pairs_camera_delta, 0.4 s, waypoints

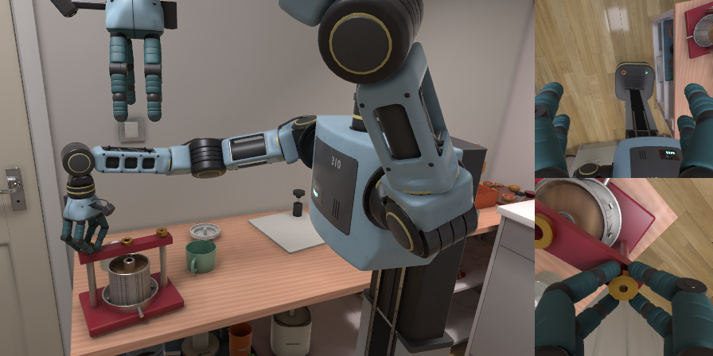R -440 165 942, -5 94 32, -38 28 -88, 6, tips 19 -11 129, 19 12 129, -19 13 130, -19 -13 130. L -165 -99 502, -5 95 32, -24 -32 91, 112, tips 19 66 131, 19 -66 131, -19 -66 131, -19 66 131. Base. Camera 1490, 5 -95 -32

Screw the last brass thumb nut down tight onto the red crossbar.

R: position x=+0 y=+0 z=+0 rotation rx=+2.9 ry=-57.3 rz=-19.7 grip=-1 thumb thumb_x=+0 thumb_y=+0 thumb_z=+0 index index_x=+0 index_y=-1 index_z=+1 middle middle_x=+0 middle_y=+0 middle_z=+0 ring ring_x=+0 ring_y=+0 ring_z=+0 | L: position x=+0 y=+0 z=+0 rotation rx=+0.0 ry=+0.0 rz=-0.1 | base forward=+0 left=+0 turn_left=+0.0
